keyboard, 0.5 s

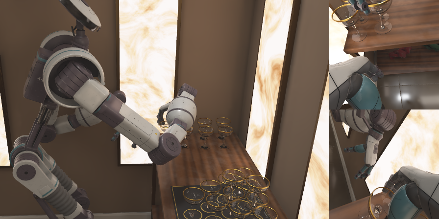R 47 878 1921, 0 100 1, -71 -1 70, 74, tips 21 11 154, 30 106 155, 6 104 155. L -194 986 1908, -31 87 -39, -81 -46 -37, 119, tips 21 14 152, 30 -130 154, 6 -130 154. Base. Camera 1732, 1 38 93, 100 -4 0

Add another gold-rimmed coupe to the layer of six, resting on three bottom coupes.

R> d8 r110 s16 e13 x15
